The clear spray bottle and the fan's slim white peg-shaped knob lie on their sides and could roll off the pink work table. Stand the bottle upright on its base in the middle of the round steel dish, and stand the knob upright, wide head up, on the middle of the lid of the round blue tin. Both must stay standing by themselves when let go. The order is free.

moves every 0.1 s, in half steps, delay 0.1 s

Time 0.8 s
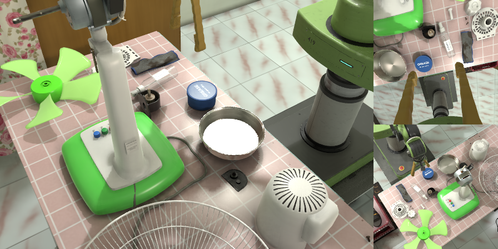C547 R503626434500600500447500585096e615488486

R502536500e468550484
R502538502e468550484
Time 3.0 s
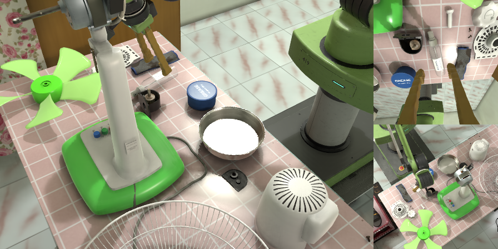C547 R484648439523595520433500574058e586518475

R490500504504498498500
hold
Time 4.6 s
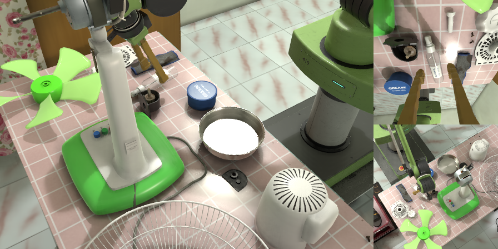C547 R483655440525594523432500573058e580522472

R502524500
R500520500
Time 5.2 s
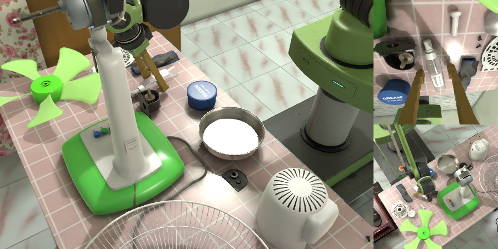C547 R483662440525594523432500573058e576525470

hold
R502498500500500500460
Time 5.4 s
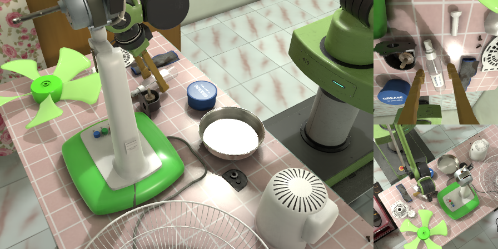C547 R483662439525594523432500573058e576525470

R502498500500500500460
R500498500500500500460
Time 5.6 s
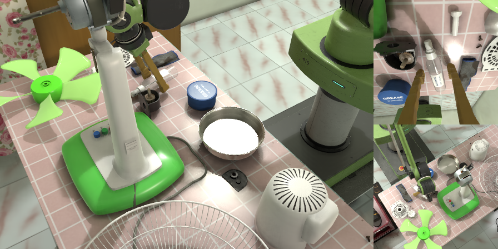C547 R483662439525594523432500573058e576525470

R500498502
R500498502500500500460
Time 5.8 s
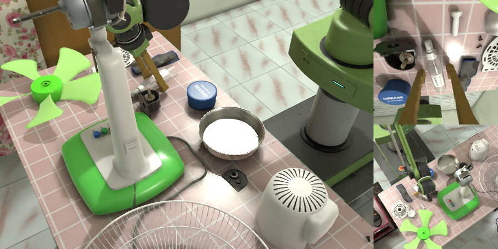C547 R483662439525594523432500573049e576525470

R502498502500500500460
R502498500500500500464
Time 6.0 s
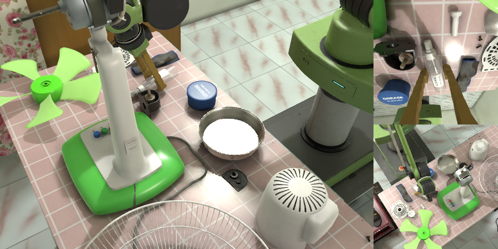C547 R483662439525594524432500573034e576525470

hold
hold
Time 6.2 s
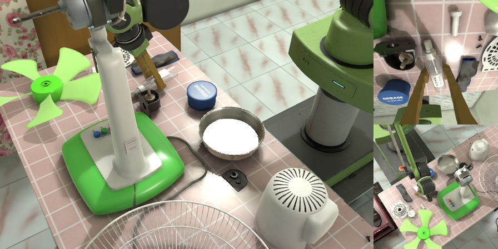C547 R483662439525594524432500573034e576525470

hold
hold
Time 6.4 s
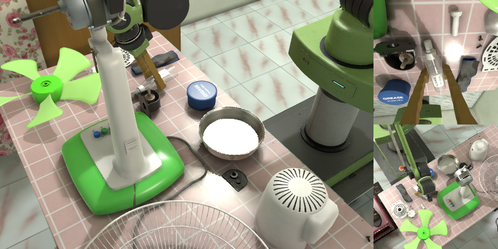C547 R483662439525594524432500573033e576525470

hold
R502472502492500506500
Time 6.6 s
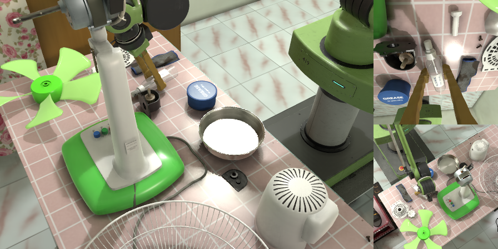C547 R483662439525594524432500573033e576525470

R502442502486502514500
R504416502480504522500
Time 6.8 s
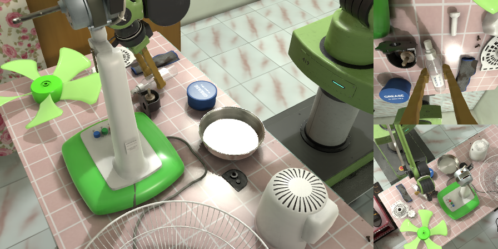C547 R483659439523595520432500573033e578523471

R504408498478506526500
R514416490476506528500
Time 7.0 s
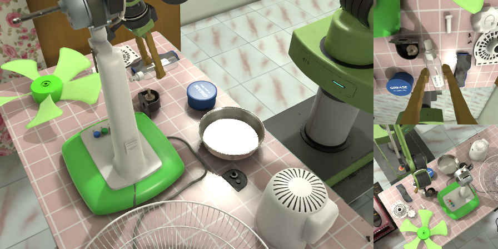C547 R483650439515598513433500575033e586518475

R526436476474506528500
R535460461474504528500
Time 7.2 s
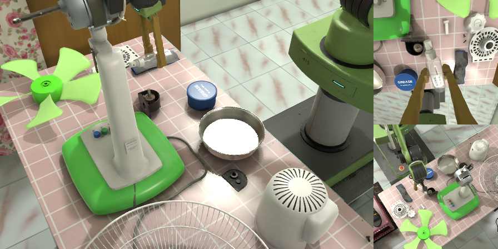C547 R484642438505600505435500576033e597513480

R541476453474506530500
R545484449476506530500
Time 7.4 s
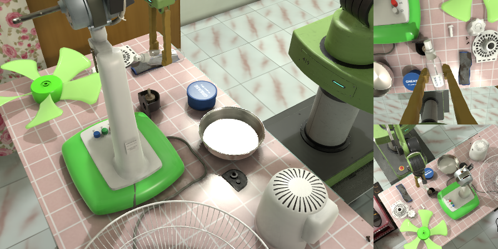C547 R488638433495600496437500577033e607509484

R547486449476506530500
R547486447476506528500
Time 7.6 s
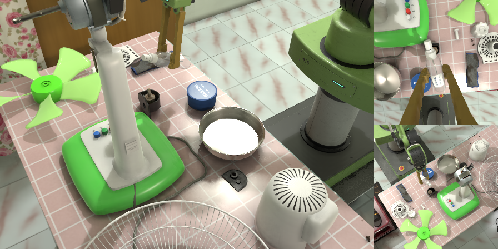C547 R493637428483598488439499579033e617507487

R547484449474504528500
R547484449476504530500
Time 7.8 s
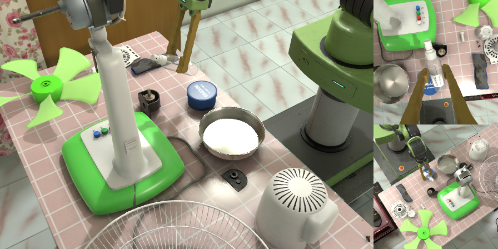C547 R498636422473594481440499580033e625505490

R547484449476506530500
R547484447476506530500
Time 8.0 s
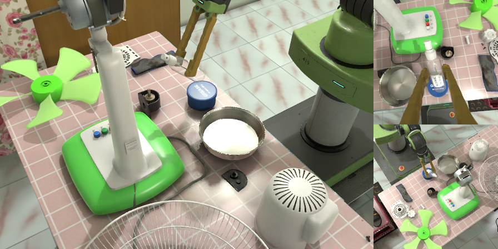C547 R502634417462589474442499581033e633505493

R547484449476504530500
R547482449478504532500
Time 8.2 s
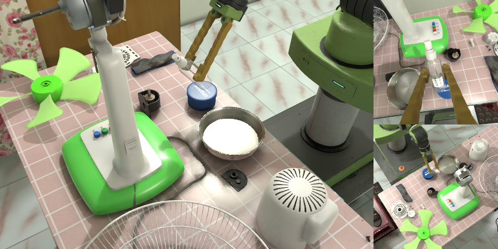C547 R507633411452582468444500583033e639504496

R545482449478504532500
R547482449478504530500
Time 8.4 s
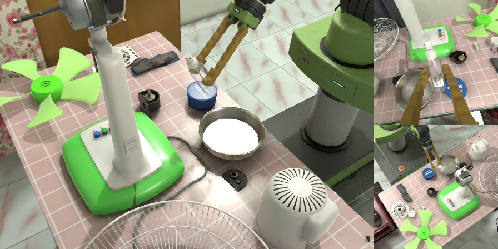C547 R512631406442573464446499584033e642505499

R547484451478506530500
R545494451480506532500
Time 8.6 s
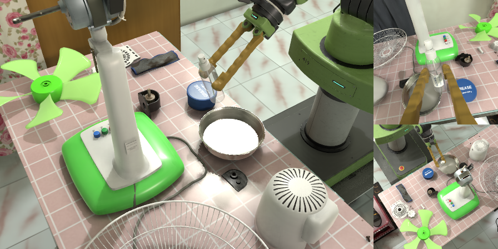C547 R516629400434563460448500585033e644505501

R543506453480504530500
R537518459482502526500
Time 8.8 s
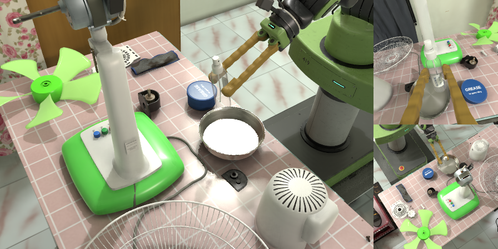C547 R521629395426552457450499586033e642505499

R532524470486502522500
R524522478490502516500
